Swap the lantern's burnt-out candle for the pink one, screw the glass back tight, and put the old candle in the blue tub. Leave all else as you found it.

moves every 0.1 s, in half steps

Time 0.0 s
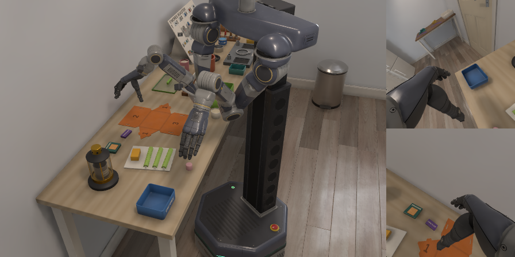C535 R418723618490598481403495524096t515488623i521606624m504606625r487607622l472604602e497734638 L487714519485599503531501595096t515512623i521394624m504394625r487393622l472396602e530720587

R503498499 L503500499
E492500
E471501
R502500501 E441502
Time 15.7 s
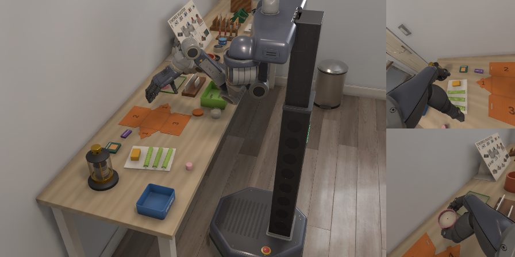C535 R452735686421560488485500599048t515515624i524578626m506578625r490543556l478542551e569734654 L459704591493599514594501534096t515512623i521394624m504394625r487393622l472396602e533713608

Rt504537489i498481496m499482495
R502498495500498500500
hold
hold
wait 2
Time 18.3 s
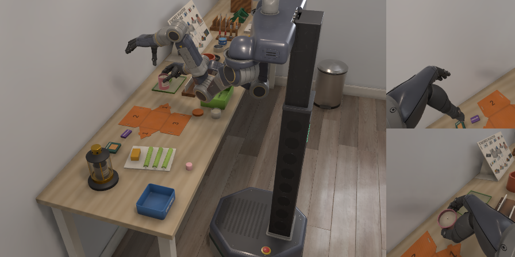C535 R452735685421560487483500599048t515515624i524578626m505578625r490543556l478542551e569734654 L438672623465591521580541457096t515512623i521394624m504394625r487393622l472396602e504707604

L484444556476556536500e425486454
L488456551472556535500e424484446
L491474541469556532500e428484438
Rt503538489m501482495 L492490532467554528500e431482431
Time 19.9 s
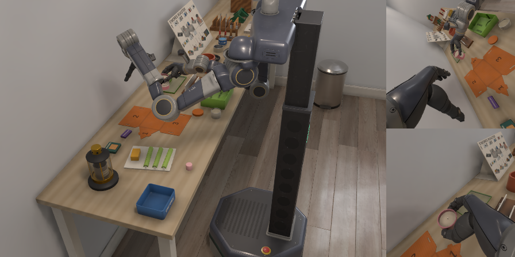C535 R452735685421560487483500599048t515515624i524578625m507578625r490543556l478542551e569734654 L427693616465593510465497407096t515512623i521394624m504394625r487393622l472396602e469689539

L496530451497506486500e507484453
L498524458498504488500e506486462
L501518466501502489500e507490470
L500512475500502494500e505492479
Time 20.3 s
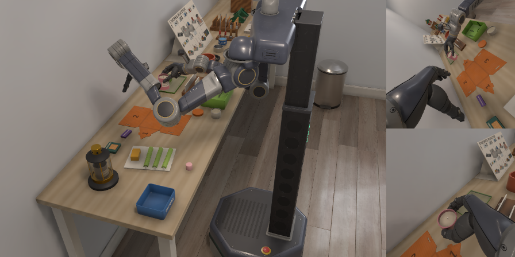C535 R452735685421560487483500599048t515515624i524578625m507578625r490543556l478542551e569735654 L426699606475596511461500408096t515512623i521394624m504394625r487393622l472396602e471686530

L501506485499502496500e502494489
L502502495499500498500
hold
hold
hold
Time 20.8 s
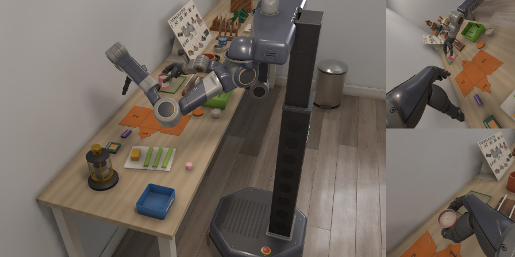C535 R452735685421560487483500599048t515515624i524578625m507578625r490543556l478542551e569735654 L426700605477597510461500408096t515512623i521394624m504394625r487393622l472396602e471685528

Rt505537489m499482495
hold
L505498502
hold
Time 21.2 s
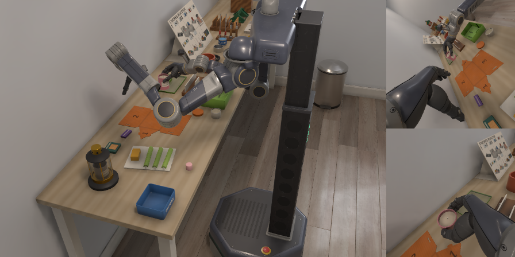C535 R452735685421560487483500599048t516515624i523578625m506578625r490543556l478542551e569735654 L426700605477597510461500408096t515512623i521394624m504394625r487393622l472396602e471685528

hold
Rt504538488i498480495
hold
B500501500
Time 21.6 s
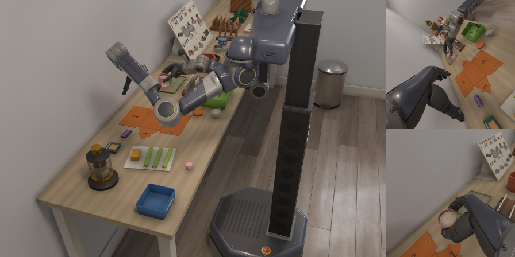C535 R452735685421560487483500599048t516515624i523579625m506578625r490543556l478542551e569735654 L426700605477597510461500408096t515512623i521394624m504394625r487393622l472396602e471685528

B498506498
Rt504540488i499479496m499481495 L502498499 B496515496
B493524493
B491533491
